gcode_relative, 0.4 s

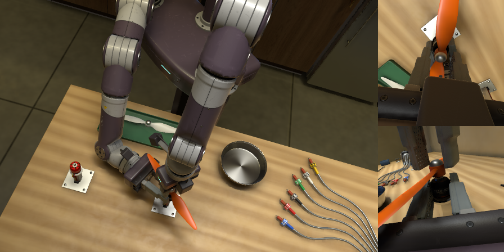R 330 364 935, -26 96 12, 96 27 0, 28. L 330 365 978, 0 0 -100, 99 -12 0, 32. Base. Camera 601 551 1795, -44 -32 -84, -79 59 18

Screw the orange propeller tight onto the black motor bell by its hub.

T1 G91 G1 X0.0 Y0.0 Z0.0 A0.0 B0.0 C0.0 S17.7
T2 G91 G1 X-0.1 Y0.6 Z-6.0 A0.0 B0.2 C4.4 S32.1
